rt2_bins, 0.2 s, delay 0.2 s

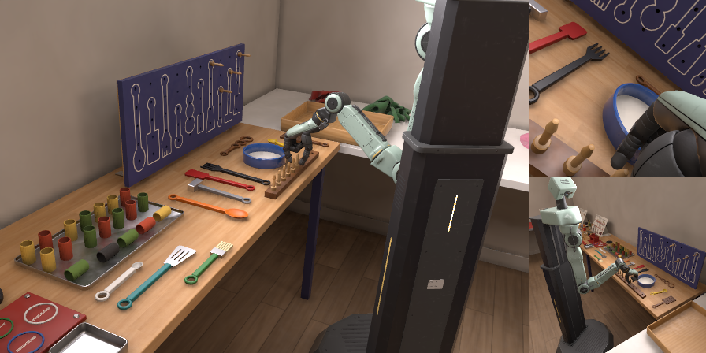R 363 327 50, 0 0 -100, 51 86 0, 12, tips 19 34 149, 21 78 150, 8 53 89, -13 48 80. Base. Camera -1281 648 744, 90 -11 -42, -10 -99 5

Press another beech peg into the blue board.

0 128 128 128 128 128 128 249 128 130 128 128 126 128 128 128 128 128 128 128 128 128 128
